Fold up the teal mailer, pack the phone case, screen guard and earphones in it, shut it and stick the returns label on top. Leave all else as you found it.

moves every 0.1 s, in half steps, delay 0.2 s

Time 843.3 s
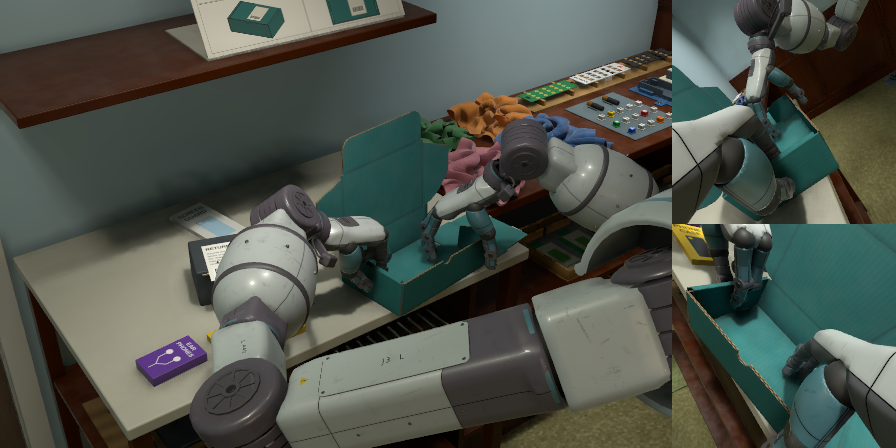C532 R554722582509599494412511547098t522501654i530615654m504624655e675713565 L511720560519597516423525441000t522452651i524429654m509444579e470675427

R517502475500512498500m501494499 L505504495500510498500
R507502489500506498500m501496499
R501500496
hold
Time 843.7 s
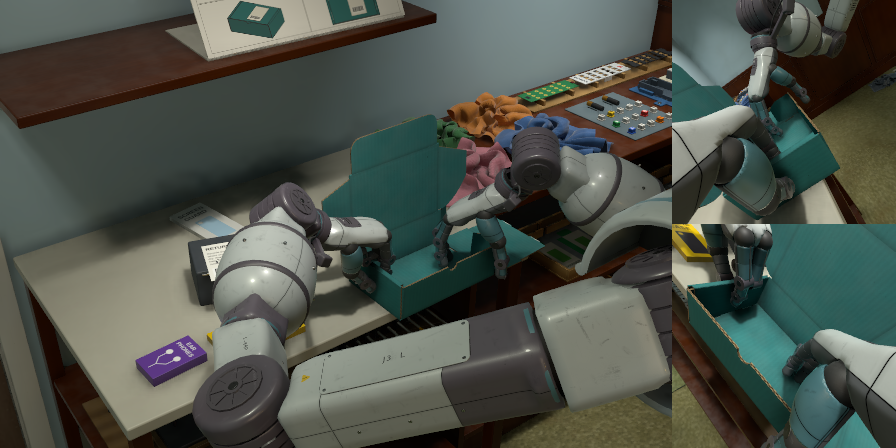C532 R558722576509599494418511556094t522501654i530615654m505616655e678716562 L512720559521597515419525447000t522452651i524429654m509444579e471676429

R500502500
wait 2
R500500498
hold
Lt503471486i507534483m500500499
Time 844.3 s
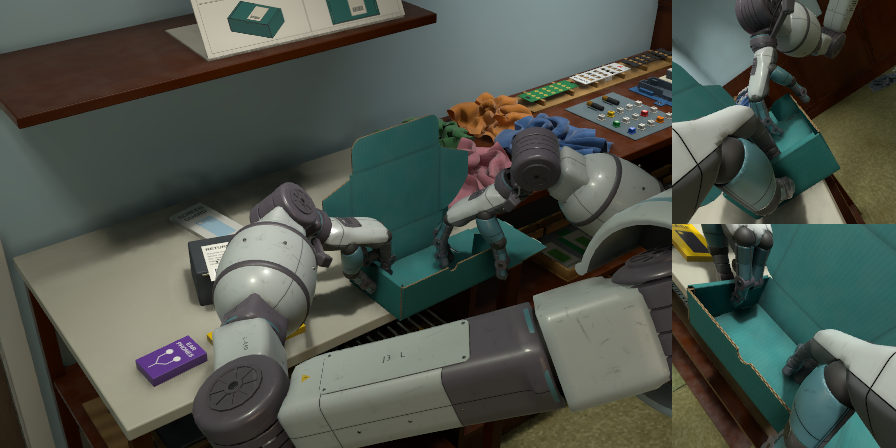C532 R558722576509599493418512556094t522501654i530615654m506616654e678716562 L512720559521597514419525447000t522452651i524429654m509444579e471676429

R500502500
hold
Lt502473488i506531485
R494506501500502500500 Lt501479492i504525489
R490510499 Lt501487496i503517494
R488514500 Lt499495499i498507498
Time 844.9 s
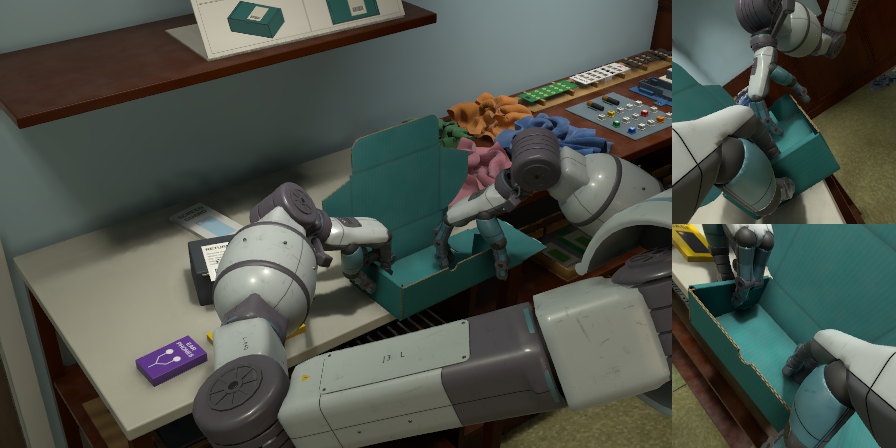C532 R558723576509599493418511556094t522501654i530615654m506616654e677716562 L512720559521597514419525447000t523452651i528429654m509444578e471676429

R492518499 Lt498500500i490499500
R494522499498500500500m501502501 L500506502500502500500
R496526501i500500501 L499504504t502498499i499501499
R498526500m501504501 L499496506496498503500t501498499i499501499
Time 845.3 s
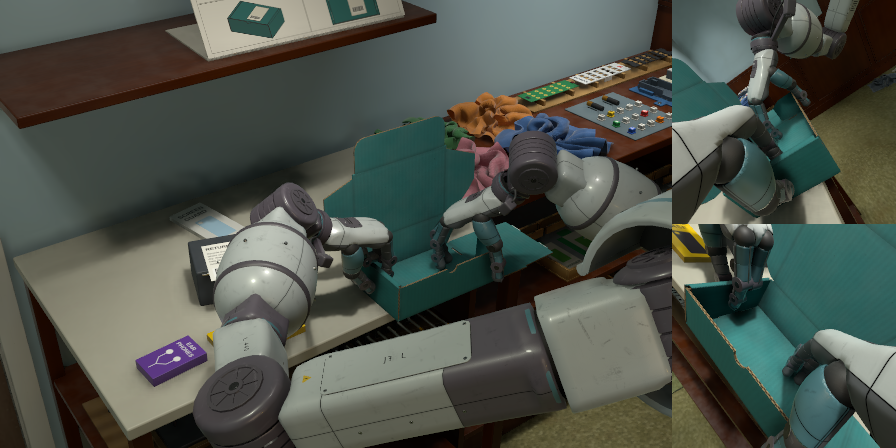C532 R556723576508600495418510557093t522500653i530614654m505613654e676717562 L512720558521597514419525447000t520454652i526428655m509444578e471676429

Rt499501499m501505501 L499488506493494507500t501499499i498499499
Ri501503500 L499478506493494509500t501503499i498496499
Ri501504499m501505501 L499470506495496509500m500500502
Rm501506501 L499464504495498507500t501507500i499494500m500499504
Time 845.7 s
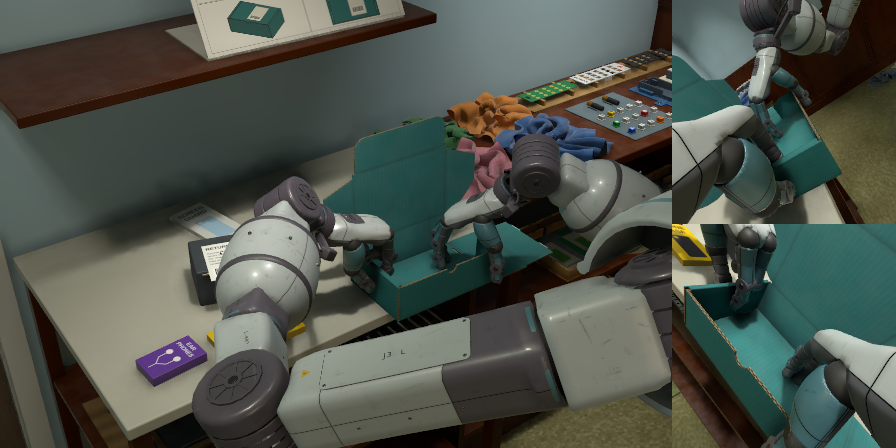C532 R556724576505600495418507557090t521501653i529612655m505612654e678718561 L512717559516598511419520444000t521456651i524426654m509444578e470673431

Rt500500501i501505500 L496458503495500507500t500507501i499495501m500502508
Rm501507502 L492458501495500507500t500509502i499492501m500501505e491468507
Ri501505500 L485460496497500505500i499495501m500502508e490468501
Ri502506500m501507502 L463470479t500507501i499493500m500499505
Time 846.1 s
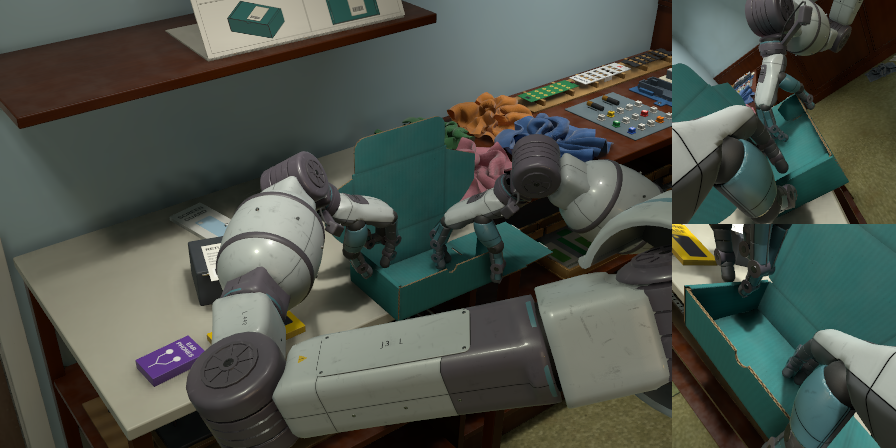C532 R556724576505600496418507557091t521501653i529613655m506613654e678718560 L512708559510599508419513443011t522463652i523419654m509445585e468668433

Rt501500500m501508502 L440482460t500503500i500498500
Ri501505499 L420486448500500498500t500505500i500496500m500500503
L412490448499500496500t500502500i500499500m500500502e492482443
Ri499500499m501510501 L407492456t500505501i499495500e494480454
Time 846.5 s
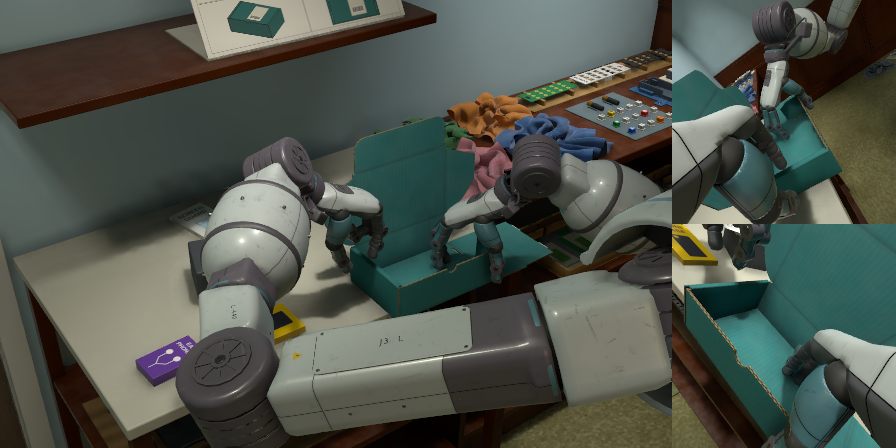C532 R556724576505600496418507557094t521501653i531618655m506613654e678718561 L501702551509599508419512443019t522469653i523414655m509445590e466664425

Ri499497500 L403496469498498500500t500502500i499498500m500500502e496486472
Rm501511501 L397502488496498503500t500505500i499495500e497490496
Ri500497501m501511502 L396506504495498505500t500502500i500499500m500501501e497490521
R498524500m501511502 L395508514495498507500t500505500i500496500e497490539
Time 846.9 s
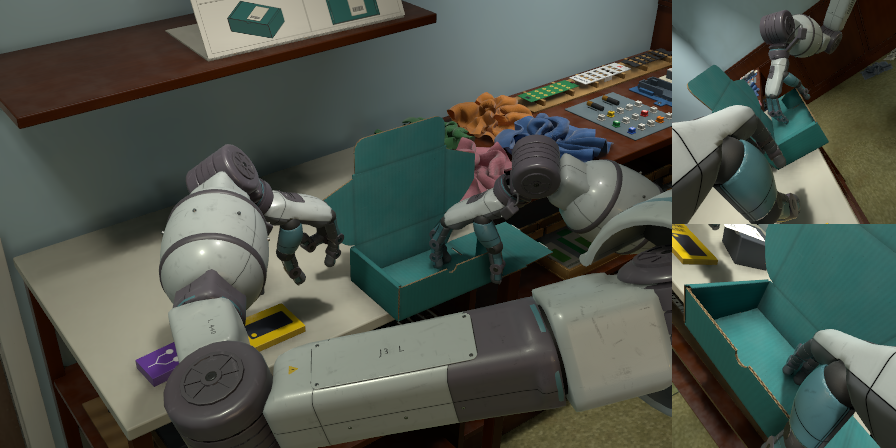C532 R556724576506600496419507558094t522501653i530617654m506613654e678718561 L480701543510599508419513442025t521473653i522410655m509445592e465661418

Ri500497501m501512502 L398512520493498509500t500502500i500498500e500490544
L398512522493496509500t500505500i499495500e499488555
Ri499497500m501513502 L404512521493496509500t500507500i499493500e501488552
Ri499496500 L437508515i500495500
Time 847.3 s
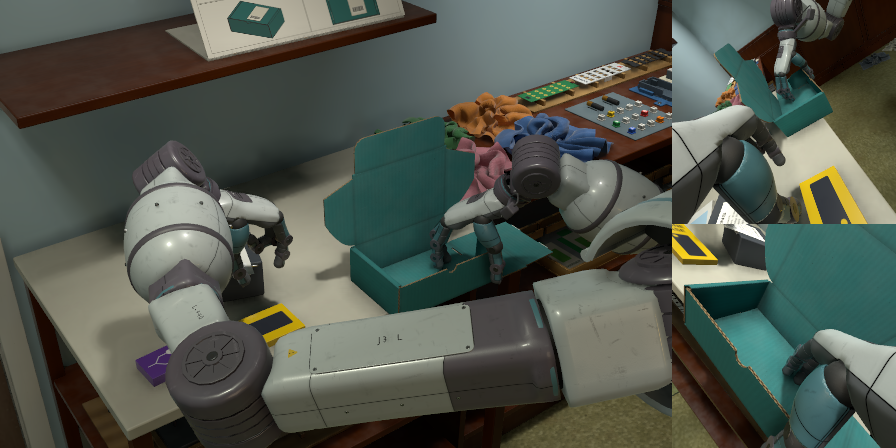C532 R556724576505600496419507558093t522501653i530617655m506613654e678718561 L458702546506600504420507440030t521477653i522406655m509446593e465659427

Rm501514502 L477504509i500497500
Ri500497500
Rt499500500m501515502
Ri501500500 Li500499500
